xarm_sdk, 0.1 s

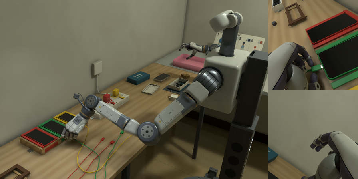R 458 -521 222, 70 11 -70, 70 10 71, 69, tips 15 5 124, 23 88 126, 6 89 125, -10 40 66, -22 40 59. L 620 548 31, 32 -2 -95, -7 -100 0, 7, tips 15 -32 107, 18 -62 108, 7 -44 68, -10 -41 60, -22 -41 53. Base. Camera -246 1421 894, 45 -78 -44, -85 -52 5
right.set_servo_cartesian([457.9, -520.6, 221.9, 134.6, -0.2, 98.6])
right.set_gripper_position(609)
right.move_thumb(14.6, 4.8, 124.1)
right.move_index(23.3, 88.5, 125.7)
right.move_middle(6.2, 88.6, 125.3)
right.move_ring(-9.8, 40.0, 65.8)
right.move_little(-21.5, 39.5, 59.4)
left.set_servo_cartesian([619.6, 547.6, 30.7, -180.0, -18.5, -3.9])
left.set_gripper_position(58)
left.move_thumb(15.3, -31.5, 107.1)
left.move_index(18.5, -62.4, 108.2)
left.move_middle(6.7, -43.7, 68.4)
left.move_ring(-9.7, -40.8, 60.4)
left.move_little(-22.1, -40.6, 53.5)
base.move(0.0, 0.0, 0.0)

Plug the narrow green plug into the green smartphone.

right.set_servo_cartesian([458.2, -520.7, 221.4, 134.7, -0.2, 98.6])
right.set_gripper_position(606)
right.move_thumb(14.0, 5.4, 123.7)
right.move_middle(6.2, 89.2, 125.4)
right.move_ring(-9.8, 39.9, 65.7)
right.move_little(-21.4, 39.5, 59.5)
left.set_servo_cartesian([614.0, 548.2, 30.4, -180.2, -21.5, -2.1])
left.set_gripper_position(51)
left.move_thumb(16.5, -32.0, 107.0)
left.move_index(18.0, -62.4, 108.0)
left.move_middle(6.7, -43.5, 72.3)
left.move_ring(-9.7, -39.4, 63.4)
left.move_little(-21.1, -39.6, 56.0)
